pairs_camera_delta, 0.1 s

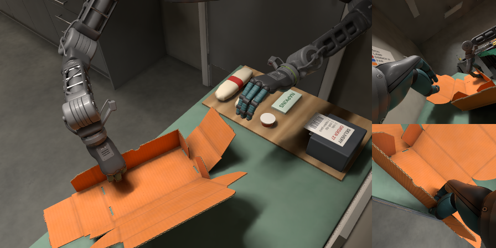R -201 134 931, -9 49 87, 60 72 -35, 0, tips 17 38 123, 22 52 125, 4 50 123, -12 46 121. L 149 -30 818, -52 83 18, 55 17 81, 9, tips 16 -35 124, 21 -59 125, 4 -60 125, -13 -61 121. Base. Camera 1608, -8 -67 -74

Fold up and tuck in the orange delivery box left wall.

R: position x=-31 y=-11 z=+15 rotation rx=-0.1 ry=-4.5 rz=-4.9 thumb thumb_x=+2 thumb_y=+32 thumb_z=-17 index index_x=-3 index_y=-18 index_z=-9 middle middle_x=+1 middle_y=-6 middle_z=-3 ring ring_x=+1 ring_y=-2 ring_z=-1 | L: position x=+1 y=+0 z=+0 rotation rx=-0.1 ry=+0.0 rz=+0.0 grip=+3 thumb thumb_x=+0 thumb_y=+2 thumb_z=+1 index index_x=+0 index_y=-1 index_z=+1 middle middle_x=+0 middle_y=+0 middle_z=+0 ring ring_x=+0 ring_y=+0 ring_z=+0 | base forward=+0 left=+0 turn_left=+0.0
